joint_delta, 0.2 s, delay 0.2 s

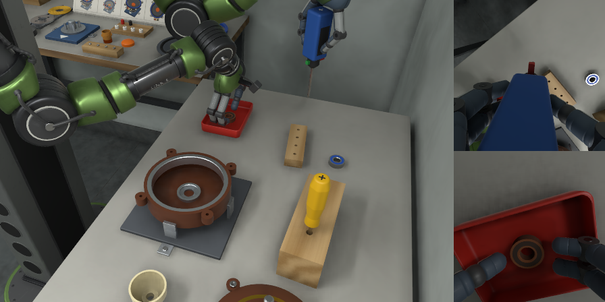R joints -49 13 90 21 -69 148, 399 200 15, -1 0 -100, -18 -98 0, 44, tips 0 -31 130, 12 30 131, -12 30 130. L joints 13 26 106 34 -108 147, 582 274 208, -11 -4 -99, 76 -65 -5, 35, tips 0 24 143, 12 -28 146, -12 -28 146. Torso joints 612. Base. Camera 652 -562 597, -24 71 -66, 95 32 0

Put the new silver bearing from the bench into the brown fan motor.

R544540514510440493501t500500500i500500500m500501501 L500501500500499501485t500462480i500537485m500537483
